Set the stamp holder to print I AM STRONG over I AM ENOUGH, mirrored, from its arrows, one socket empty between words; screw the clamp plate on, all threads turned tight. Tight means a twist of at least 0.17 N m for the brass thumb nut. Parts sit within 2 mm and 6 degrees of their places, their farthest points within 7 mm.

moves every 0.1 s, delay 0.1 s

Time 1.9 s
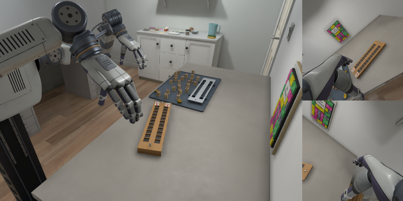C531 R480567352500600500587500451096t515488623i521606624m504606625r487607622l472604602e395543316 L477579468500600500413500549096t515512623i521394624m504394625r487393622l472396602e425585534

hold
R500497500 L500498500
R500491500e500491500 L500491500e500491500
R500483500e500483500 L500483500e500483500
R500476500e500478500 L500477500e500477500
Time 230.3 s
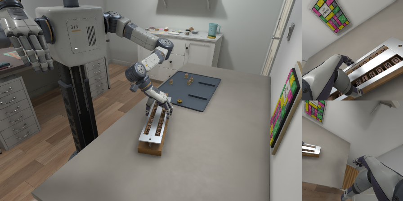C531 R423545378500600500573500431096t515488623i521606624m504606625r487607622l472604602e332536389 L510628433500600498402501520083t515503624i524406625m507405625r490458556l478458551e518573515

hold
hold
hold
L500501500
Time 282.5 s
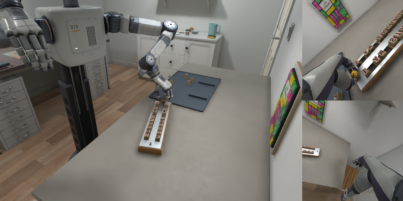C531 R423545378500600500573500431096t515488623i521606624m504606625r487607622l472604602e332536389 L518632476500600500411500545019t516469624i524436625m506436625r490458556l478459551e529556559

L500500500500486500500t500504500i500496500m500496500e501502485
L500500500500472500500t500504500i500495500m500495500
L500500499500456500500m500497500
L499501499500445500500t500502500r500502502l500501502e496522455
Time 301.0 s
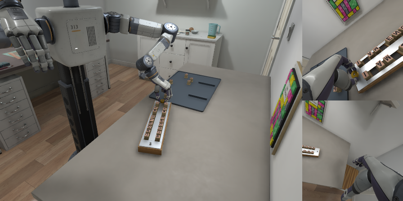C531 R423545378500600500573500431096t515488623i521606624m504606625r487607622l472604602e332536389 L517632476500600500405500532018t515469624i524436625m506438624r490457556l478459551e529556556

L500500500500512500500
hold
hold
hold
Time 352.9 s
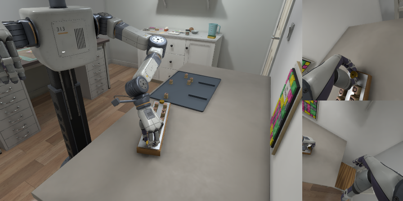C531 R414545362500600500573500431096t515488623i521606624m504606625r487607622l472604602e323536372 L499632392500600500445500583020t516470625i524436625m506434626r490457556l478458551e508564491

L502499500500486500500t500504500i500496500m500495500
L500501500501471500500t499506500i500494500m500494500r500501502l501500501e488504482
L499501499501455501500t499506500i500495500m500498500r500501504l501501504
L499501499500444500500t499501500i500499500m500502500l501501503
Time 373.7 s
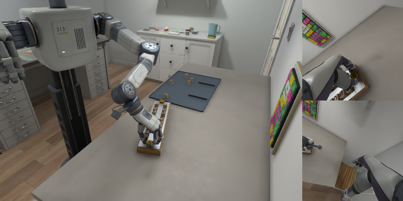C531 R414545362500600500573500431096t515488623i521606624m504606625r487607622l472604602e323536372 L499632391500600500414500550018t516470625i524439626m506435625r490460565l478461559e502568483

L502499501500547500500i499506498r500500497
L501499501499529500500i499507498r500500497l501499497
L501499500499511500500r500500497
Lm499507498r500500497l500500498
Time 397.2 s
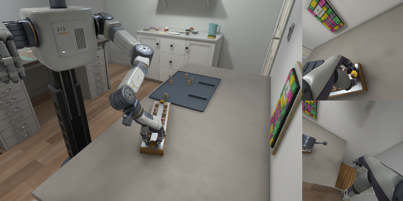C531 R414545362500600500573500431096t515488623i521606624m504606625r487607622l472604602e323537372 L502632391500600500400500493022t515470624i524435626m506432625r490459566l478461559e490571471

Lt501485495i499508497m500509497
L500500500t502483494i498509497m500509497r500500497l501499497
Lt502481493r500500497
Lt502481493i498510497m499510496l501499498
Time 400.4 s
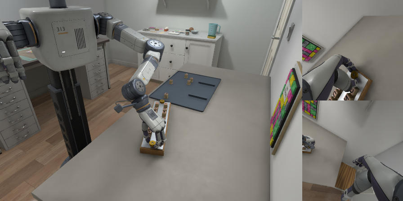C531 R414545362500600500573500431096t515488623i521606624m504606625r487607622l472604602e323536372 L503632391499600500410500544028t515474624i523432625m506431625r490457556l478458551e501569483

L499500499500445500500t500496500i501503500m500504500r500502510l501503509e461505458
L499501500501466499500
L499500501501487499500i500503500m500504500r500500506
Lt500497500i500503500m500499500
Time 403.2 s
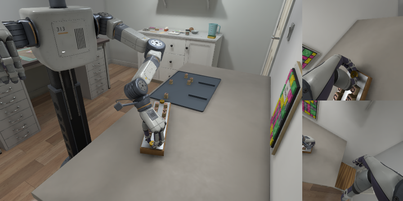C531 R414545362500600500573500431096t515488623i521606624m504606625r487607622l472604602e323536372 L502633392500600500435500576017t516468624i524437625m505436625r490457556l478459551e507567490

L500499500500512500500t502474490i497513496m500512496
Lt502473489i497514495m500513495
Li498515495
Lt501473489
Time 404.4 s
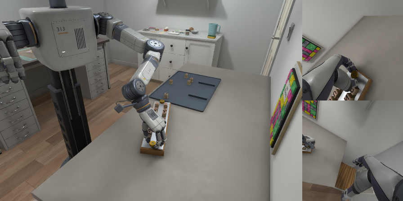C531 R414545362500600500573500431096t515488623i521606624m504606625r487607622l472604602e323536372 L503632391499600500410499544028t516474624i524431625m505431625r490457556l478459551e501570483

L499500499501445499500t499496500i500504500m501504500r500503510l501502508
L499499500501465499500
L499501501501487499500i500504500m501505500r500501506
Lt500497500i500504500m501500500
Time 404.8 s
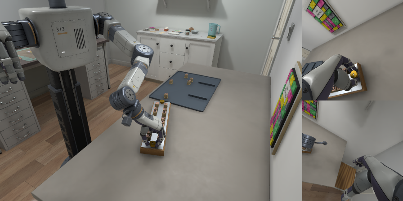C531 R413545361500600500573500431096t515488623i521606624m504606625r487607622l472604602e323536372 L503632391500600500400500493022t515471624i524434625m506434626r490460565l479461559e490571471

Lt500497499i499501500m500502499
Lt501485495i499505498m499507497r500500498l500500498
Lt502474490i498511496m499513495r500500497
L500500500i498512496r500500497l501500497
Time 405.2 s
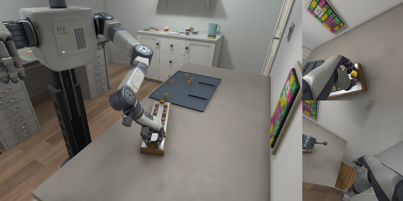C531 R414545362500600500573500431096t515488623i521606624m504606625r487607622l472604602e323536372 L502633391500600500400500493019t516469624i524435625m506435625r490460564l479461558e490571471

Lt501482494i499509498m500509497r500500497
Lr500500497l501499498
Lr500500497l500500498
Lr500500497l500500498
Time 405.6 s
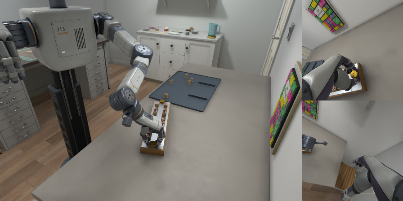C531 R414545362500600500573500431096t515488623i521606624m504606625r487607622l472604602e323536372 L503632391500600500400500493019t516469624i524436625m506435625r490460560l479460555e490571471

hold
L500500500500501501500r500499497l500499498
L500500500500508501500
L500500500500516500500
L500500501500519500500r499499499l500499499
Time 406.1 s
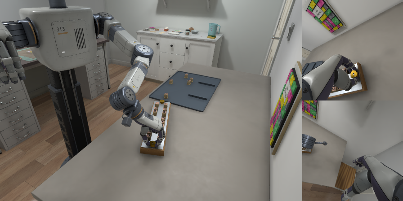C531 R414545362500600500573500431096t515488623i521606624m504606625r487607622l472604602e323536372 L503632391500600500400500501019t515469624i524436625m506435625r490459557l479459552e493571474

L501500501500520500500
L501500500500520500500e515495514
L500500500500520500500t501480493i498509497r500498499
L500500500500520500500t501477491i498511496m499511495l500500499
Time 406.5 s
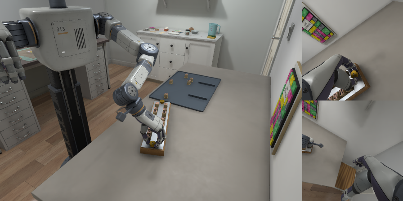C531 R414545362500600500573500431096t515488623i521606624m504606625r487607622l472604602e323536372 L503632391500600500405500530019t515469624i524436625m506435625r490458556l478458552e499570480

L501500500500520501500t501479493i498510497m500510496
L501500500499519501500t501482494i499508497m500509497
L501500500499519500500t501478492i499509497m500510496
L500500500500520500500t502475490i498511496m499511495e511493514
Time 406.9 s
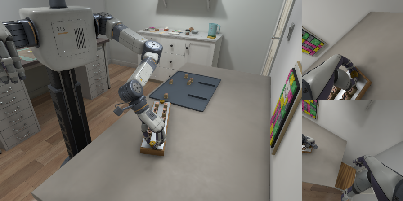C531 R414545362500600500573500431096t515488623i521606624m504606625r487607622l472604602e323536372 L503633391500600500418500557019t515469624i524436625m506435625r490457556l478458551e504569486

L501500500500520500500t501481494i498508498m500508497
L501500500500520500500
L501499500500518500500t501478492i499509497m500510496
L500500500500511500500t502475490i499511496m499511495
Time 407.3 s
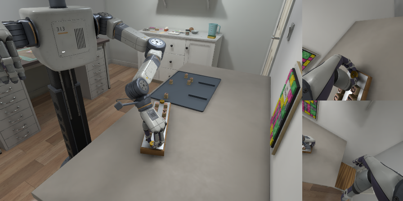C531 R414545362500600500573500431096t515488623i521606624m504606625r487607622l472604602e323536372 L503632392500600500438500578019t515469624i523436625m507435625r490457556l478458551e507567491

Lt502473489i498513496m499513495
L500500500500501501500t502476491i498511497m500511496
Lt501482494i499508498m500508497
L501500500500500500500
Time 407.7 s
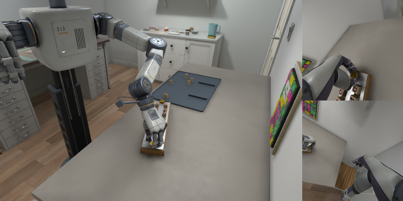C531 R414545362500600500573500431096t515488623i521606624m504606625r487607622l472604602e323536372 L503633391500600500444500583018t515469624i523437625m506435625r490457556l478458551e508567492

Lt501486496i499506498m500507498
L500500500500499500500t500495498i499502499m500502499
L501500499500497500500t500501500i499499500m500499500
L500500499500490500500t500503500i500497500m500497500
L500500500500480500500t500503500i500495500m500495500
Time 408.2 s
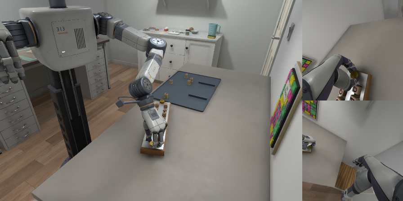C531 R414545362500600500573500431096t515488623i521606624m504606625r487607622l472604602e323536372 L503632391500600500441500580022t514472624i523436625m506434625r490457556l478458551e507567491

L500500500500464500500m500496500e484505477
L500500499500449500500t500503500i500498500m500499500r500501501l500501501
L499500498500443500500t501502500r500501502
L498500499501446500500t501496500i500503500m500505500r500503510l501502509e460506457
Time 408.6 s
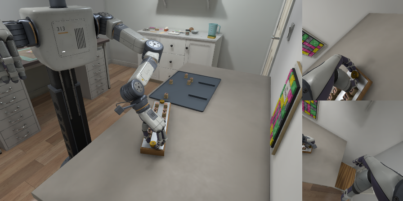C531 R414545362500600500573500431096t515488623i521606624m504606625r487607622l472604602e323536372 L503632391499600499406500534029t514474624i524431625m506430625r490457556l478459551e497571478

L498500500501465499500t501496500
Li500503500m500505500
Lt500497501i500503501m500500499
L500500501i500503501
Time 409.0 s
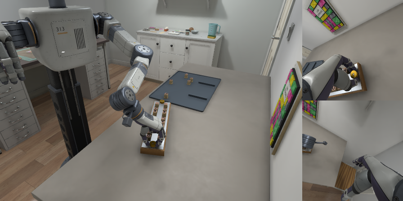C531 R414545362500600500573500431096t515488623i521606624m504606625r487607622l472604602e323536372 L503632391500600500400500493022t515471624i524434625m507433626r490460566l479461560e490571471

Lt500501500i500499500m500501500
Lt500492497i499504498m500506499r500500499l500500499
Lt501482494i499509497m499511497r500500497l500500497
Lt502480493i499511497m499512496l501500497
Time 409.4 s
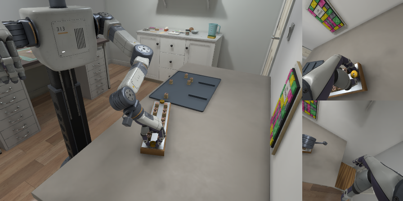C531 R414545362500600500573500431096t515488623i521606624m504606625r487607622l472604602e323536372 L503632391500600500400500493020t515469624i524435625m507434625r490460565l478461559e490571471

Lt502482494i499509497r500500497
Lt502481494i498509498m500511496r500500497l501499498
Ll501500498
Li498509497r500500497l500500498
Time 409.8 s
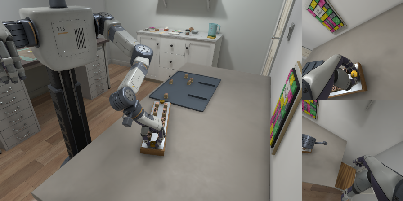C531 R414545362500600500573500431096t515488623i521606624m504606625r487607622l472604602e323536372 L503632391500600500400500494018t516468624i524436625m506435625r490460561l479460556e490571471

L500500500500501500500l500500498
L500500500500508500500r500499497l500500498
L500500500500515500500
L500500500500519500500t501481493r500499498l500499498
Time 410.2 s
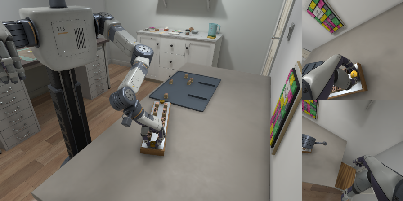C531 R414545362500600500573500431096t515488623i521606624m504606625r487607622l472604602e323536372 L503632391500600500400500501018t516468624i523436625m506435625r490460558l479460553e492571474

L500500500500520501500e516496514
L500500500500520501500
L500500500500520500500t500481493r499499499l500499499
L500500500500520500500
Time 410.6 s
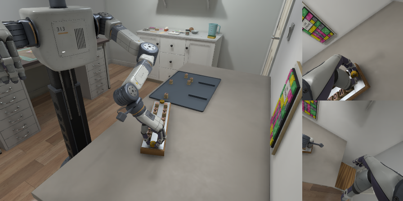C531 R414545362500600500573500431096t515488623i521606624m504606625r487607622l472604602e323536372 L503632391500600500405500530018t516468624i523436625m506435625r490459557l478459552e499570480

L500500500500520500500
L500500500499520500500r500498499
L500500500499519500500e512494514
L500500500500519501500
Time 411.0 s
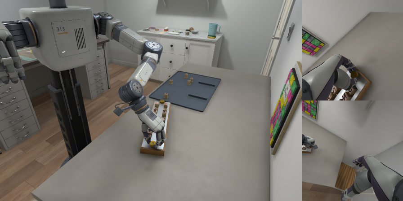C531 R414545362500600500573500431096t515488623i521606624m504606625r487607622l472604602e323537372 L503633391500600500418500557018t516468624i523436625m506435625r490457556l478458551e504569486

L500500500500520501500
L500500500500520500500
L500500500500518500500
L500500500500511500500
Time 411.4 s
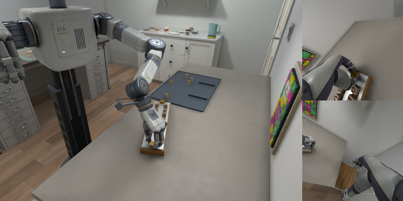C531 R414545362500600500573500431096t515488623i521606624m504606625r487607622l472604602e323537372 L503633391500600500438500578018t516469624i523436625m506435625r490457555l478458551e507567491

hold
L500500499500501500500t499480492m499511495
Lt500477491i499511497m499513495
Lt500474489i499512496m500514494
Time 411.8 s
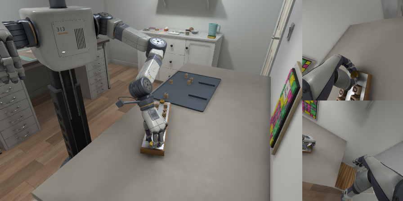C531 R414545362500600500573500431096t515488623i521606624m504606625r487607622l472604602e323537372 L503633391500600500443500582017t516469624i523437625m505436625r490457555l478458551e508567491

Lt500479492i499509497m500511495
L500500500500499500500t500493498i499503499m500504499
L500500499500497500500t500501500i499498500m499499500
L500500499500490500500t500503500i500496500m500497500
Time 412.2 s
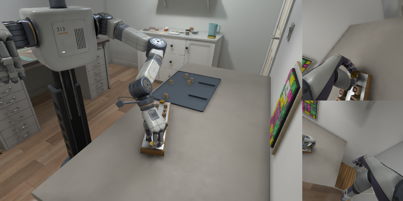C531 R414545362500600500573500431096t515488623i521606624m504606625r487607622l472604602e323537372 L503632391500600500442500581020t516470624i523436625m506435625r490457555l478458551e507567491

L500500500500480500500t500503500i500495500m500495500e493501489
L500500500500464500500i500497500
L500500499500450500500t500502500m500498500r500501501l500501501
L499501499500443500500t500502500i500499500r500501502e464508458
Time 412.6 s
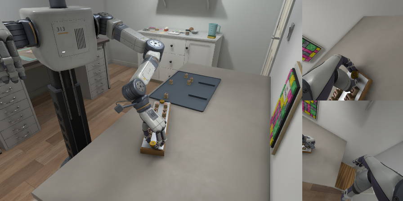C531 R414545362500600500573500431096t515488623i521606624m504606625r487607622l472604602e323536372 L503632391499600500410500544027t515473624i523432625m506431625r490457556l478459551e501570483

L499500499500445500500t500496500i501503500m501505500r500503510l501502509
L499500500501465500500t500496500
Lm500505500r500501507
L500500501501498500500t500497501i500503501m500500499
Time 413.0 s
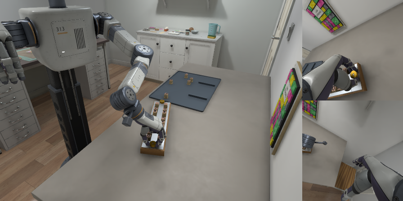C531 R413545362500600500573500431096t515488623i521606624m504606625r487607622l472604602e323536372 L503632391499600500400499493022t515471624i524435625m506433626r490460565l479461560e490571471

Lt500502500i500503500
Lt500497499i499501500m500504499
Lt501487496i499505498m500509498r500500498l500500498
Lr500500497l501500497
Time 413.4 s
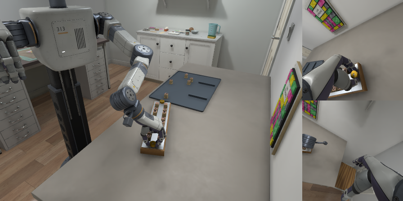C531 R414545362500600500573500431096t515488623i521606624m504606625r487607622l472604602e323536372 L503632391500600500400500493020t515469624i524436625m506434625r490460566l479461560e490571471

Lt501486496i499507498m500509497r500500497
Lt501483494i498508497m499510496r500500497l501500497
Lt502481494i498509497m499511496r500500497
Lt502481493r500500497l500500498
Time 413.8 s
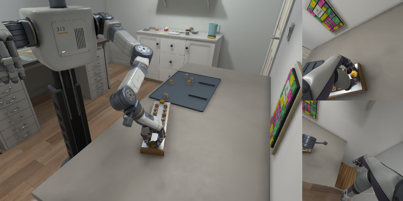C531 R414545362500600500573500431096t515488623i521606624m504606625r487607622l472604602e323536372 L503632391500600500400500493018t515468624i524436625m506435625r490460561l479461556e490571471

Lr500500497l500500498
L500500501499501500500t502480493i499510497m500511496l500500498
L500500500499508500500m500512495r500499497l500499498
L500500500500515500500t502479492i498510497l500499498
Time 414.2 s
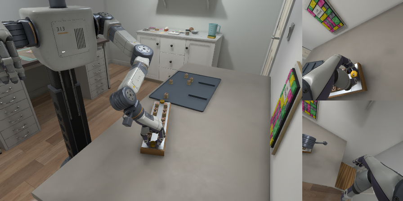C531 R414545362500600500573500431096t515488623i521606624m504606625r487607622l472604602e323536372 L503633391500600500400500498017t516468624i524437625m506435625r490460558l479460553e491571472

L500500500500519500500
L500500500500520500500t501477491i498511496m500513495r500499499l500499499
L500500500500520500500l500499499e516495515
L500500500500521500500t499475490i498512496m500513494r499499499
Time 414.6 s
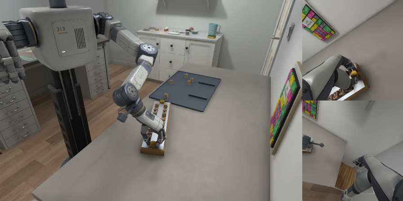C531 R414545362500600500573500431096t515488623i521606624m504606625r487607622l472604602e323536372 L503633391500600500403500526017t518468624i524437625m506436625r490459557l478459552e497570478

L500500500500521500500i498512496m500514494r499499499
L500500500500520500500r499498499
L500500500500520500500t497475489
L500500500500520500500
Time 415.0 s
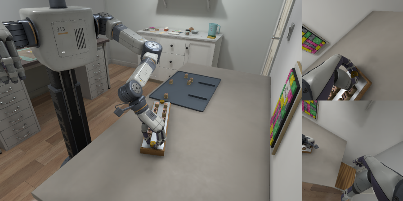C531 R414545362500600500573500431096t515488623i521606624m504606625r487607622l472604602e323537372 L503633391500600500416500554016t519468623i523437625m506436625r490457556l478459551e503569484

L500500500500520500500e511493514
L500500499499519501500
L501500499500515501500t495475490
L501499500500510500500
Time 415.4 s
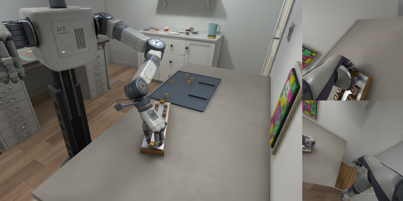C531 R414545362500600500573500431096t515488623i521606624m504606625r487607622l472604602e323536372 L503633391500600500433500574016t520467623i523437625m505437624r489457556l478459551e506567489

L501500500500507500500
L500500500500506500500t493475489
L500499500500507500500
L500500500500507500500
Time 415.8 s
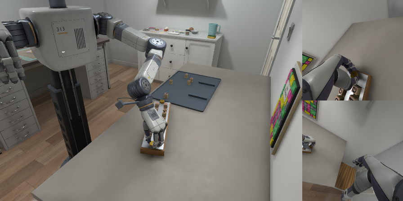C531 R414545362500600500573500431096t515488623i521606624m504606625r487607622l472604602e323536372 L503633391500600500440500580016t520468623i523437625m505437624r489457556l478459551e507567491

Lt492475489
hold
hold
Lt495487496i499506499m500506498
L501500500500498500500t501500500i500500501m500501500
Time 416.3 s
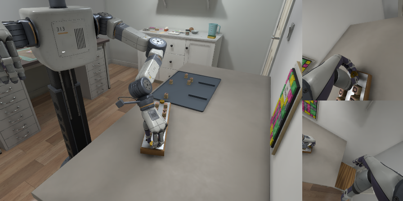C531 R414545362500600500573500431096t515488623i521606624m504606625r487607622l472604602e323536372 L503633391500600500442500582016t520468623i523437625m505437625r489457556l478459551e508567491

L501500500500490500500t500502500i500498500m500498500
L500500500500480500500t499504500i500496500m500496500
L500500499500465500500i500496500m500496500e484505477
L500500499500450500500i500498500m500497500
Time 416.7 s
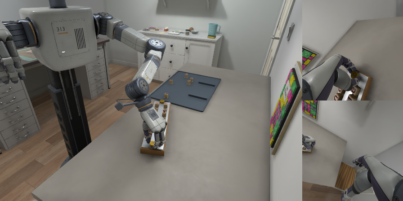C531 R414545362500600500573500431096t515488623i521606624m504606625r487607622l472604602e323536372 L503632391500600500420500561024t520472624i523433625m505433625r489457556l478459551e504569486

L499500499500444500500m500499500
L498500499500445500500t496502500i500504500m501504500r501503510l501502509e460506458
L498500500501465499500
L499500500501487499500i500504500m501504500
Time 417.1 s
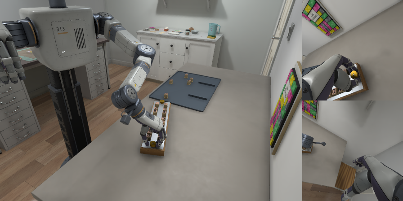C531 R413545362500600500573500431096t515488623i521606624m504606625r487607622l472604602e323536372 L503632391500600500400500495025t517474624i523435625m506434625r490460563l479461558e490571472

Lt499499500i500501499m500501499
Lt500489498i500504499m500505498r500500499l500500499
Lt501479494i499509497m499509496r500500497l500500497
Lt502477493i498511497m499511496
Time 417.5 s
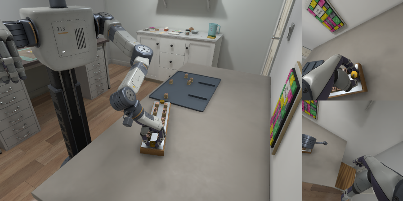C531 R414545362500600500573500431096t515488623i521606624m504606625r487607622l472604602e323536372 L503633391500600500400500493019t516470623i524437625m506436624r491460564l479461559e490571471

Lr500500497l501500497
Lt502478492i498512496m500513495r500500497
Lt502477492i499513496m500514495l501499498
Lt502476491r499500497l500500498
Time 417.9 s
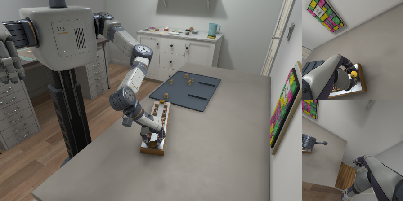C531 R414545362500600500573500431096t515488623i521606624m504606625r487607622l472604602e323536372 L503633391500600500400500493017t516469624i523438625m506437625r491460561l479460555e490571471

Lt502475491i498513496l500500498
Lt502474490m500514494r500499497l500500498
L500500500500501500500t503473489l500499498
L500500500500508500500i498513495l500499498
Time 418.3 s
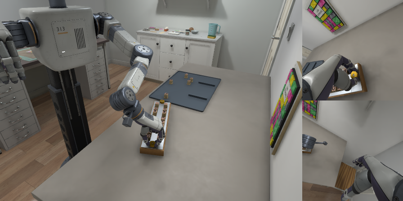C531 R414545362500600500573500431096t515488623i521606624m504606625r487607622l472604602e323536372 L503632391500600500400500494017t516470624i523439625m507437625r490459557l479460553e490571471

L500500500500516500500
L501500500500519500500r499499499l500499499
L501500500500520500500e516496515
L500500500500520500500t498473489r499498499
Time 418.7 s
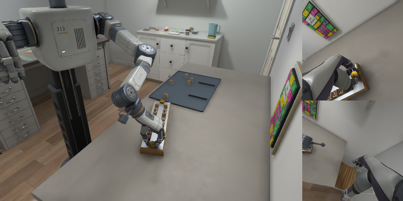C531 R414545362500600500573500431096t515488623i521606624m504606625r487607622l472604602e323536372 L503632391500600500402500519016t521470624i524438625m507439624r490458556l478459551e496571477

L500500499500519500500
L500500499500515501500t494473489i498515494m499511495
L500500500500510501500
L500500500500508500500t491473489m500510495
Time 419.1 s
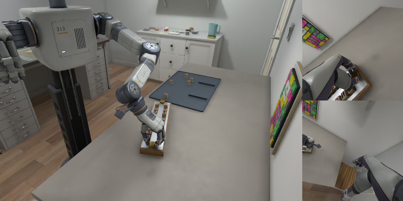C531 R414545362500600500573500431096t515488623i521606624m504606625r487607622l472604602e323536372 L503632391500600500408500540016t523469623i524438625m505440624r490457556l478458551e500570481

L500500500500507500500
L500500500500498500500t490473489
hold
Lt489473489
